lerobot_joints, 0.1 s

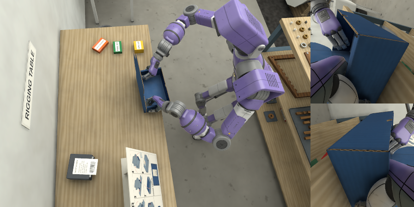R joints 72 51 -64 110 49 -32 -50, 563 -109 887, 77 -2 -64, -1 100 -4, 4, tips 14 36 123, 21 55 124, 5 55 125, -12 56 121. L joints 50 34 -27 113 45 -63 -60, 547 119 891, 66 12 -74, -12 99 6, 13, tips 16 -32 124, 21 -62 124, 4 -59 124, -13 -57 121. Torso joints 425. Base. Camera 647 597 2108, -10 -38 -92, -99 12 6
{"right_j1.pos": 72.0, "right_j2.pos": 51.4, "right_j3.pos": -63.7, "right_j4.pos": 109.6, "right_j5.pos": 49.2, "right_j6.pos": -32.2, "right_j7.pos": -50.1, "right_grip.pos": 4, "right_thumb_x.pos": 14.4, "right_thumb_y.pos": 36.2, "right_thumb_z.pos": 123.3, "right_index_x.pos": 20.9, "right_index_y.pos": 54.6, "right_index_z.pos": 123.9, "right_middle_x.pos": 4.8, "right_middle_y.pos": 55.4, "right_middle_z.pos": 125.0, "right_ring_x.pos": -11.9, "right_ring_y.pos": 56.2, "right_ring_z.pos": 121.3, "left_j1.pos": 49.8, "left_j2.pos": 33.6, "left_j3.pos": -27.5, "left_j4.pos": 113.4, "left_j5.pos": 45.1, "left_j6.pos": -63.3, "left_j7.pos": -60.0, "left_grip.pos": 14, "left_thumb_x.pos": 15.9, "left_thumb_y.pos": -32.3, "left_thumb_z.pos": 123.7, "left_index_x.pos": 20.7, "left_index_y.pos": -61.5, "left_index_z.pos": 124.0, "left_middle_x.pos": 4.2, "left_middle_y.pos": -59.4, "left_middle_z.pos": 123.8, "left_ring_x.pos": -12.5, "left_ring_y.pos": -57.3, "left_ring_z.pos": 121.5, "t1.pos": 424.7, "forward.pos": 0.0, "left.pos": 0.0, "turn_left.pos": 0.0}

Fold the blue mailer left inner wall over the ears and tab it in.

{"right_j1.pos": 70.4, "right_j2.pos": 51.4, "right_j3.pos": -63.6, "right_j4.pos": 108.9, "right_j5.pos": 46.9, "right_j6.pos": -29.8, "right_j7.pos": -50.4, "right_grip.pos": 0, "right_thumb_x.pos": 18.3, "right_thumb_y.pos": 64.2, "right_thumb_z.pos": 110.1, "right_index_x.pos": 20.0, "right_index_y.pos": 41.0, "right_index_z.pos": 117.9, "right_middle_x.pos": 5.0, "right_middle_y.pos": 44.6, "right_middle_z.pos": 119.9, "right_ring_x.pos": -12.1, "right_ring_y.pos": 54.0, "right_ring_z.pos": 120.2, "left_j1.pos": 49.7, "left_j2.pos": 34.6, "left_j3.pos": -26.8, "left_j4.pos": 111.5, "left_j5.pos": 50.2, "left_j6.pos": -61.0, "left_j7.pos": -63.5, "left_grip.pos": 0, "left_thumb_x.pos": 18.2, "left_thumb_y.pos": -61.0, "left_thumb_z.pos": 110.7, "left_index_x.pos": 20.3, "left_index_y.pos": -49.4, "left_index_z.pos": 120.0, "left_middle_x.pos": 4.5, "left_middle_y.pos": -53.4, "left_middle_z.pos": 121.8, "left_ring_x.pos": -12.5, "left_ring_y.pos": -56.6, "left_ring_z.pos": 121.4, "t1.pos": 424.1, "forward.pos": -0.1, "left.pos": 0.0, "turn_left.pos": 0.0}
